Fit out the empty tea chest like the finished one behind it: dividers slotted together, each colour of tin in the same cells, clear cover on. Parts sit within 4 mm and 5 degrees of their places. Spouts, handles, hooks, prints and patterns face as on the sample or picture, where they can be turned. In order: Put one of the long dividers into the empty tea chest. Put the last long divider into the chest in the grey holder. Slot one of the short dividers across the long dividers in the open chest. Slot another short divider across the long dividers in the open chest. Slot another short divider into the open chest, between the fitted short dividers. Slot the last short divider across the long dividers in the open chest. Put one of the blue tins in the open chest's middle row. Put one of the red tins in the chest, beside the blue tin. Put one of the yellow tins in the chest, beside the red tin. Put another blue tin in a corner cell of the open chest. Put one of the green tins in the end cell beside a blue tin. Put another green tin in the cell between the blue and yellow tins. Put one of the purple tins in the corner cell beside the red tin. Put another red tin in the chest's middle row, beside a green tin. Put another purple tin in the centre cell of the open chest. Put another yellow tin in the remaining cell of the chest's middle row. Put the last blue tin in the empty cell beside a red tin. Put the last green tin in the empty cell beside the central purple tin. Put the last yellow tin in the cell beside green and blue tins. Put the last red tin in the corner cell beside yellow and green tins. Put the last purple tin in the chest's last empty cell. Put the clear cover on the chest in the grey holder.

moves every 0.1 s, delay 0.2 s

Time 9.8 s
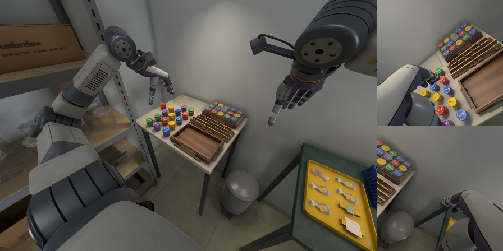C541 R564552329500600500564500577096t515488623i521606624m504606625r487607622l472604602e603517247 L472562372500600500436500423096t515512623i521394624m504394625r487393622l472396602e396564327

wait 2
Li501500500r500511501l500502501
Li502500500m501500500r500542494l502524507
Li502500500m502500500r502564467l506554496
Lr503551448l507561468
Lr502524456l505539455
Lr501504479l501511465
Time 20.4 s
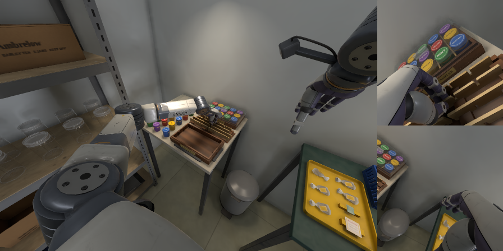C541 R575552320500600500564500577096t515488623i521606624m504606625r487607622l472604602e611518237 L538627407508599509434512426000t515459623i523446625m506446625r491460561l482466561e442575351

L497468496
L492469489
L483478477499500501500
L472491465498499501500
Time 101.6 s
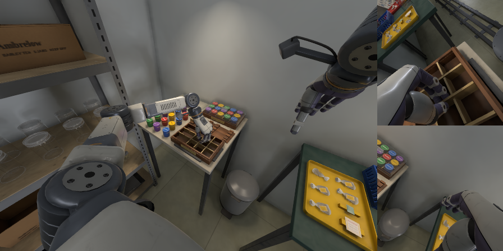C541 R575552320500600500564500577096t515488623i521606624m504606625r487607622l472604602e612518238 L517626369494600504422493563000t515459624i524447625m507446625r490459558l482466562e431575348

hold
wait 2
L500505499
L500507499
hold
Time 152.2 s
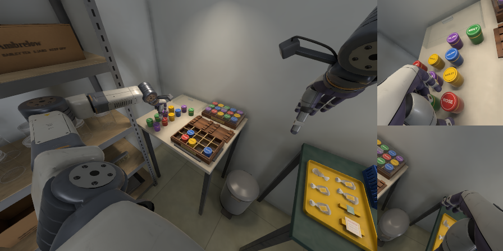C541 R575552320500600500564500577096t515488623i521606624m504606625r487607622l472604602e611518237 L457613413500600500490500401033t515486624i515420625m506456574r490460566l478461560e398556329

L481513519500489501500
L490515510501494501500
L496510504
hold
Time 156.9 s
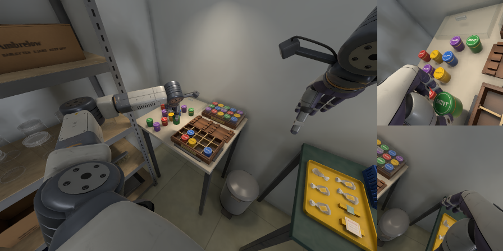C541 R575552320500600500564500577096t515488623i521606624m504606625r487607622l472604602e611518237 L486606393500600500520500402023t515480624i515428626m507455563r490458556l478458551e412563341

L510508492
hold
hold
hold
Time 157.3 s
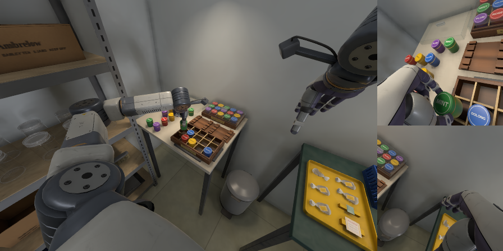C541 R575552320500600500564500577096t515488623i521606624m504606625r487607622l472604602e611518237 L493609388500600500512500401023t515480624i515428626m507455563r490458556l478458551e415565342

L499508501500501500500
L499517502500502500500
L499522501
L500520501
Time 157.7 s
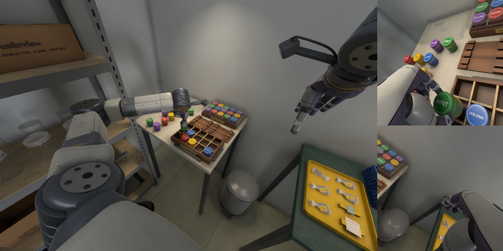C541 R575552320500600500564500577096t515488623i521606624m504606625r487607622l472604602e611518238 L493612388500600500510500401023t515480624i515428626m507455563r490458556l478458551e414566342

L500521500
L500522500
L500516499
hold
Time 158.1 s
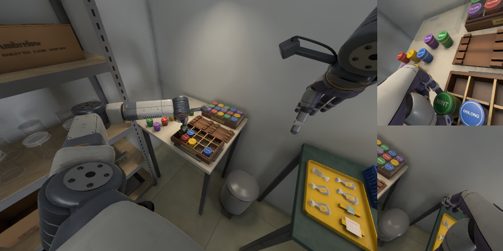C541 R575552320500600500564500577096t515488623i521606624m504606625r487607622l472604602e611518237 L493620388500600500510500400023t515480624i515428626m507455563r490458556l478458551e414568342

hold
L500501500
hold
Lt500494499i501506499
Lt500499500i500500501
Lt500502500i500498500
Lt500504500i500496500
Lt500508500i500492499m500501503r500501502l500501501
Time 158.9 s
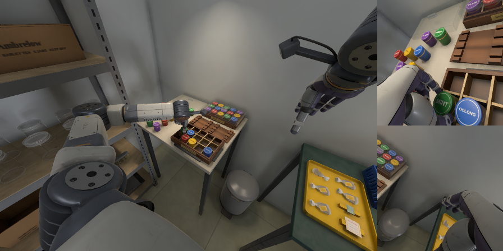C541 R575552320500600500564500577096t515488623i521606624m504606625r487607622l472604602e611518238 L493622388500600500510500400025t515481624i515427626m507455563r490458556l478458551e414568342

Lt500506500m500501507r500501506l500502504
Lt500503500i500496500m500502507r500501505l500501503
Lm500501507l501501505
L500492500t500499500i500501500m500500505r500500502l501501504
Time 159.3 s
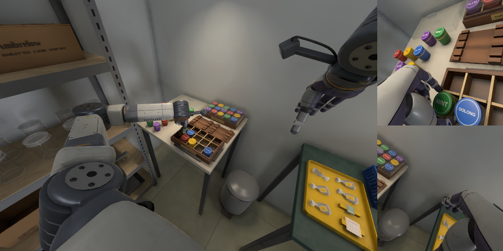C541 R575552320500600500564500577096t515488623i521606624m504606625r487607622l472604602e611518237 L493622388500600500510500400034t515487624i515419625m507456569r490459561l478460554e414568341

L499479501r500500502l501501504
L488473505l500500502
L470479512r500500502
L454489518l500500501
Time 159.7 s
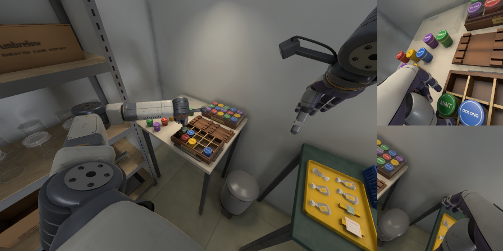C541 R575552320500600500564500577096t515488623i521606624m504606625r487607622l472604602e611518237 L491616389500600500510500400033t515486624i515420625m507456574r490459563l479461559e413566341

L446496521r500500502
L444499521
L444500521500499500500r500500502
L445500521
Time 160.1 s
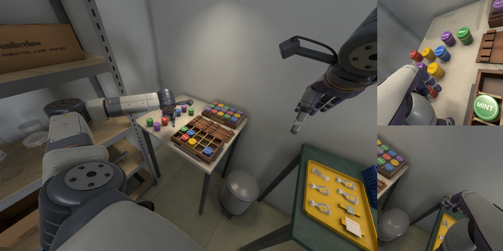C541 R575552320500600500564500577096t515488623i521606624m504606625r487607622l472604602e612518237 L472613396500600500510500400033t515486624i515420625m507456574r490459565l479461560e401559332

L445500522
L445500521
L446500521e486489482
L455505517500499500500e491495488
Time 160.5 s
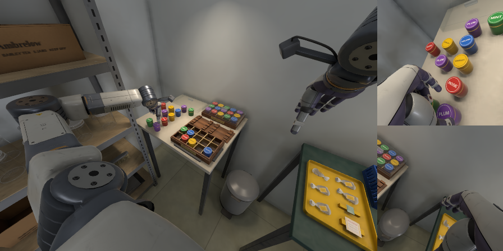C541 R575552320500600500564500577096t515488623i521606624m504606625r487607622l472604602e612518237 L451613405500600500511500401033t515486624i515420625m507456574r490459566l479461560e393552323

L470513512
L485515506
L494510502
hold
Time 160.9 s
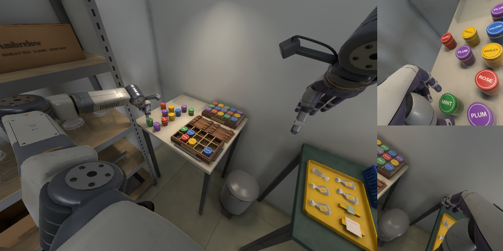C541 R575552320500600500564500577096t515488623i521606624m504606625r487607622l472604602e612518237 L437617410500600500511500401033t515486624i515420625m507456574r490459566l479461560e391550320

hold
hold
hold
L500502503500495500500
L500505505500491500500
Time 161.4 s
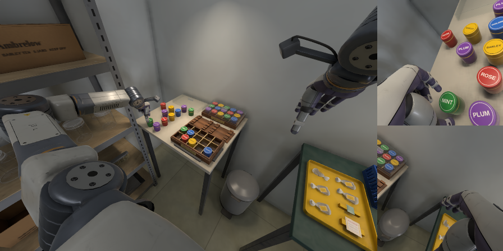C541 R575552320500600500564500577096t515488623i521606624m504606625r487607622l472604602e611518237 L437618410500600500511500401033t515486624i515420625m507456574r490459566l479461560e391550320

L500513505500491500500
L500520503500495500500
L500516501
L500507500
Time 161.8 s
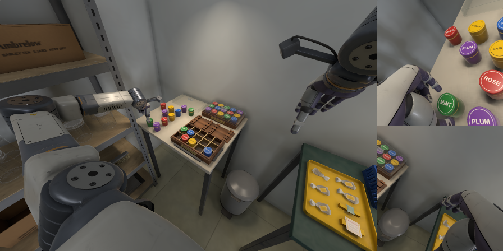C541 R575552320500600500564500577096t515488623i521606624m504606625r487607622l472604602e611518237 L437622411500600500521500402033t515486624i515420625m507456574r490459566l479461560e393552323

hold
L500500499
hold
Lt500495500i500505500
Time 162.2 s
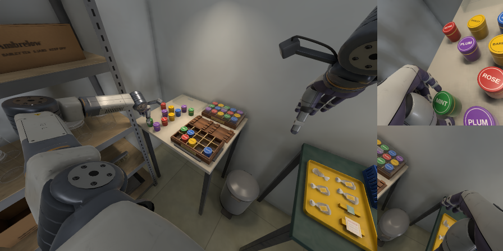C541 R575552320500600500564500577096t515488623i521606624m504606625r487607622l472604602e611518237 L437624411500600500521500402033t515486624i515420625m507456574r490459566l479461560e393553323

hold
Lt500495500i500505500
Lt500496500i500505500
Lt500496500i500505500
Lt500496500i500506500
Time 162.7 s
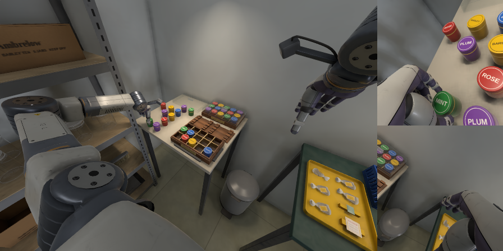C541 R575552320500600500564500577096t515488623i521606624m504606625r487607622l472604602e611518237 L437624411500600500521500402026t515481624i515425625m507456574r490459566l479461560e393552323

Lt500497499i500504499r500500499
Lt500493498i501507498m500500498r500500498l500500498
Lt501488497i502511497m500500497r500500497l501500497
Lt501488498m500500497r500500497
L500493500m500500497r500500497l501499497
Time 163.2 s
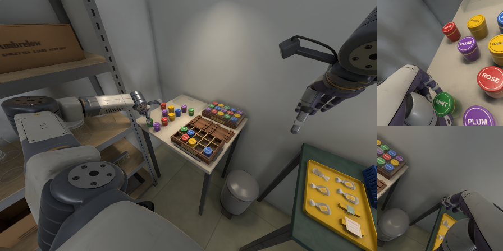C541 R575552320500600500564500577096t515488623i521606624m504606625r487607622l472604602e611518237 L437624411500600500521500402023t515480624i515428625m507456572r491459565l479461558e393552323

L500480500m500500497r499500497
L502464499m500500497r499500497l500500498
L505453497m500500497r500500497l500500498
L514458490
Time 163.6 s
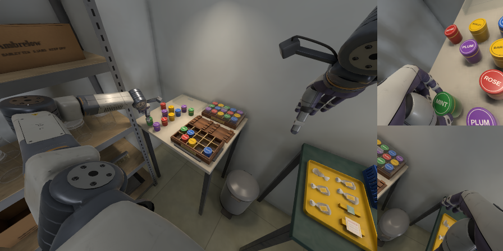C541 R575552320500600500564500577096t515488623i521606624m504606625r487607622l472604602e611518237 L437617411500600500521500402022t515480624i515428625m507456568r490459561l479460555e392551322

L529473479500501500500m500500497r500499497l500499498
L542490471500502500500
L547498468500502500500
L547501467499502500500m500499498r500499498l500499498
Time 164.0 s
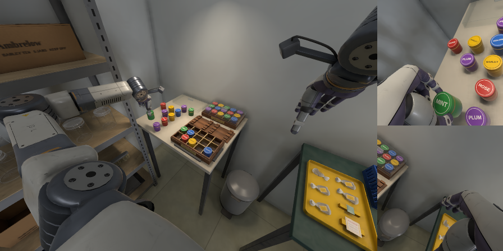C541 R575552320500600500564500577096t515488623i521606624m504606625r487607622l472604602e612518237 L447605404500600500520500402022t515480624i515428625m507456565r490459558l479459553e392551322

L546501467499502500500
L547501466
L546501466500502500500
L547501467500502500500
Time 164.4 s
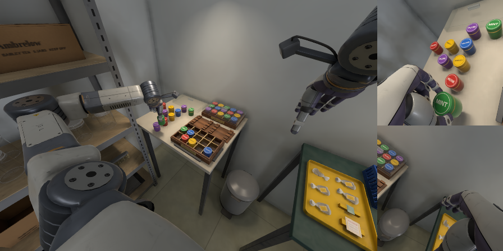C541 R575552320500600500564500577096t515488623i521606624m504606625r487607622l472604602e611518237 L465605391500600500518500402023t515480624i515428625m507455563r490458556l478459551e396554327

L546501467500502500500
L547501467499502500500e529516526
L547501467499502500500
L547501467500502500500
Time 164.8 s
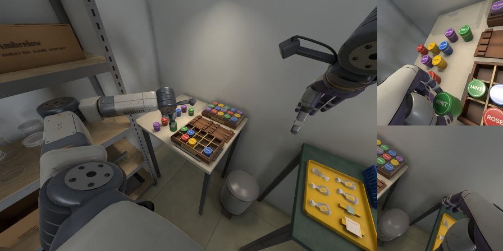C541 R575552320500600500564500577096t515488623i521606624m504606625r487607622l472604602e611518237 L483606378500600500516500401023t515480624i515428625m507455563r490458556l478458551e405561336

L547501466500502500500
L546501467500502500500
L545501468499502500500
L538504472499502500500e545511516
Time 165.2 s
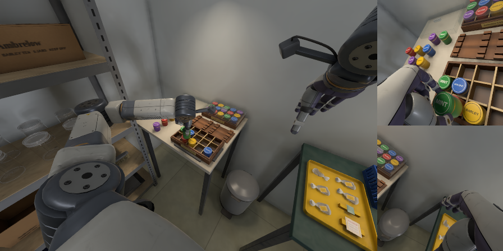C541 R575552320500600500564500577096t515488623i521606624m504606625r487607622l472604602e611518237 L501606365500600500513500401023t515480624i515428625m507455563r490458556l478458551e422568346

L528508479e533502511
L516509488e520497506
L507505495
hold
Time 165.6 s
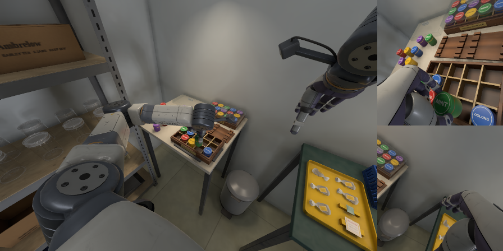C541 R575553320500600500564500577096t515488623i521606624m504606625r487607622l472604602e611519237 L513609356500600500511500401023t515480624i515428625m507455563r490458556l478458551e436571351

hold
hold
L500509501500500501500
L500518502
L500522501
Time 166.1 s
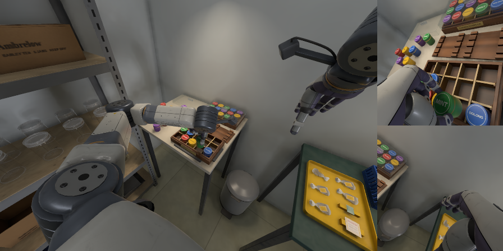C541 R575553320500600500564500577096t515488623i521606624m504606625r487607622l472604602e612519237 L514609356500600500511500401023t515480624i515428625m507455563r490458556l478458551e436571351

L500520501500500501500t502489498r499499500
L500520500
L500522500
L500515500
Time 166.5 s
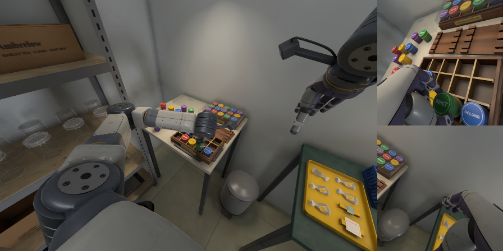C541 R575553320500600500564500577096t515488623i521606624m504606625r487607622l472604602e612519237 L514617356499600500511500401023t516480624i515428625m507455563r490458556l478458551e436574350

L500506500
hold
hold
hold
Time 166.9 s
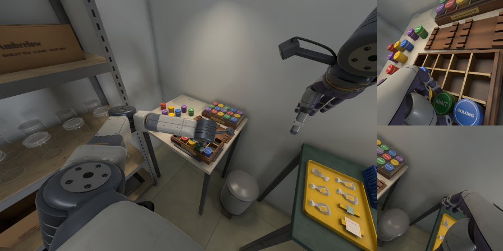C541 R575553320500600500564500577096t515488623i521606624m504606625r487607622l472604602e612519237 L514622356498600499511500401023t516480624i515428625m507455563r490457556l478458551e436576350

L500500500t500491499i500508499
Lt500497500i500503500
Lt500501500i500499500
Lt500503500i501497500
Lt500505500i500495500
Lt500506500i500494500m500501505r500500503l500501504
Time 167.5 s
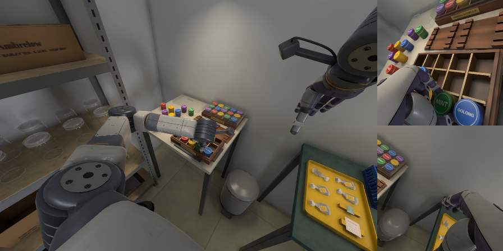C541 R575553320500600500564500577096t515488623i521606624m504606625r487607622l472604602e612519237 L514622356498600499511500401025t516481624i515427625m507455563r490457556l478458551e436576350

Lt500504500m500502507r500501504l500501503
Lt499502500m500502508r500502507l501502506
L500498500t499500500m500500506r500501504l500500503
L500487500r500499503l500500503
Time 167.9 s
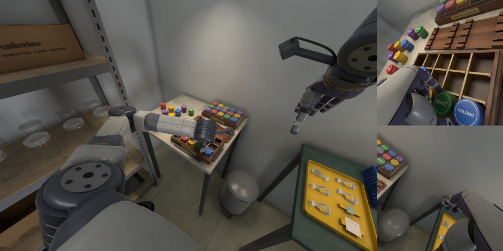C541 R575553320500600500564500577096t515488623i521606624m504606625r487607622l472604602e612519237 L514622356498600499511500401032t516486624i515421625m507457569r490458559l478460554e436576350

L497476502m499499502r500500502l500500502
L484475512500497500500r500500502e483483499
L468484522500493500500m500500501
L458492529500491499500r500501501l501500501
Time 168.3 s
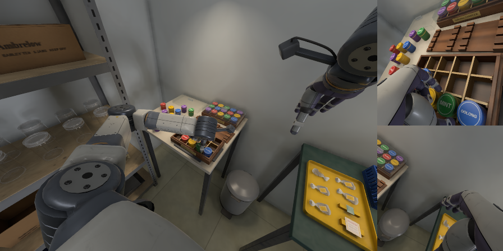C541 R575553320500600500564500577096t515488623i521606624m504606625r487607622l472604602e611519237 L513616357499600500511500401033t515486624i515420625m506457573r490459564l478460558e434573350

L454498531500490499500r500501501
L454500532500490500500
L454500532500490500500r500500501l500501501
L455500532500490500500
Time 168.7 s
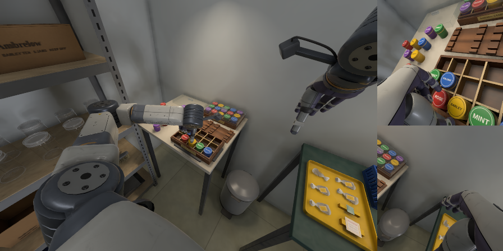C541 R575552320500600500564500577096t515488623i521606624m504606625r487607622l472604602e612518237 L497613368499600499524500403033t515486624i515420625m506457574r490460565l479460559e418567344

L454500532500490500500
L454500532501490500500
L454500532501490500500
L454500531501491500500
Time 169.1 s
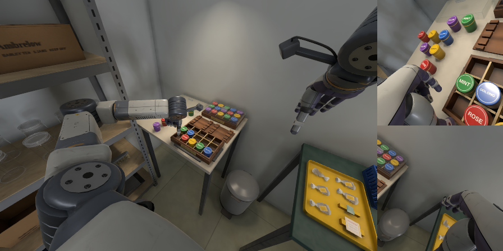C541 R575552320500600500564500577096t515488623i521606624m504606625r487607622l472604602e612518237 L479613381500600499536499407033t515486624i515420625m506457574r490460566l478461560e406561336

L454500531500491500500
L456500531500491500500
L459502529501491500500
L470509521501493500500
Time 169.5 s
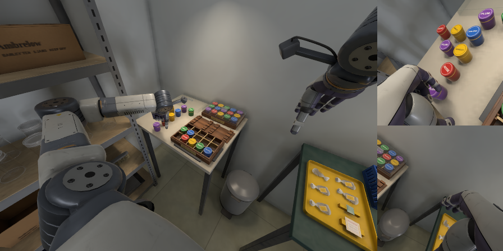C541 R575552320500600500564500577096t515488623i521606624m504606625r487607622l472604602e612518237 L461613393500600499548499412033t515486624i515420625m506457574r490460566l478461560e399557331

L483515512501496500500
L493513505500498500500
L498506501
hold
